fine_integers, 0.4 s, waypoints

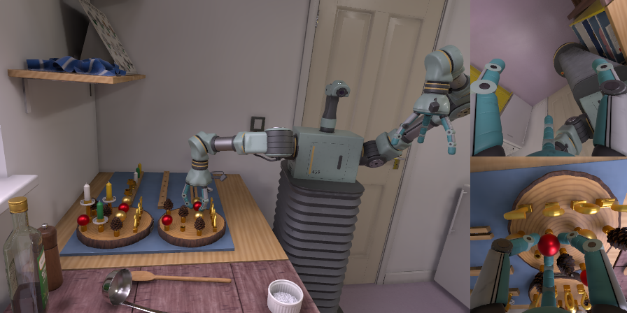R 294 -525 91, 0 0 -100, 92 -39 0, 32, tips 0 -24 146, 22 12 146, -20 12 146. L 421 166 417, 0 0 -100, 0 -100 0, 142, tips 0 82 147, 71 -41 147, -71 -41 147. Base. Camera 1285 -412 568, -96 1 -27, -1 100 8
29410,-52478,9060,26185,17281,-14,3207,0,-2433,14631,2162,1235,14650,-1973,1156,14611,42093,16556,41742,-31413,-11,38,14210,0,8201,14657,7109,-4106,14652,-7109,-4104,14653,0,0,0

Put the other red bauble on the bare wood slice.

29377,-52458,8486,26237,17306,-75,1764,0,-2033,14531,1658,934,14548,-1600,843,14531,42060,16549,41757,-31420,-13,35,14210,0,8202,14656,7109,-4105,14652,-7109,-4104,14653,-9,-14,7
